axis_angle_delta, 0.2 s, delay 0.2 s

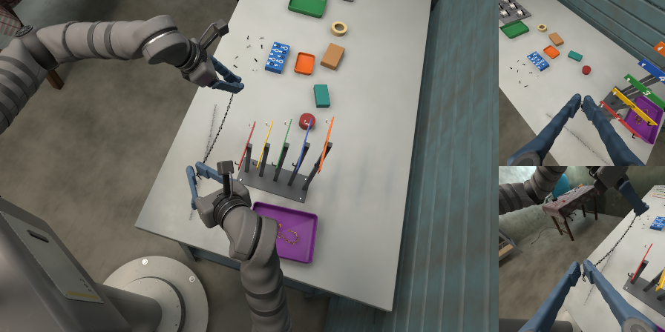R 403 1 1068, 17 83 -53, 96 -25 -9, 6. L 635 111 1069, 56 -29 -77, -44 -90 2, 5. Camera 243 -268 1781, 33 25 -91, 70 -71 6

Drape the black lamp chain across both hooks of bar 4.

right position: 5.8 -7.8 5.8; rotation: -0.52 0.04 -0.86 11.4; gripper: 0.0
left position: 5.6 -7.7 5.8; rotation: -0.51 -0.70 -0.50 6.3; gripper: 0.0
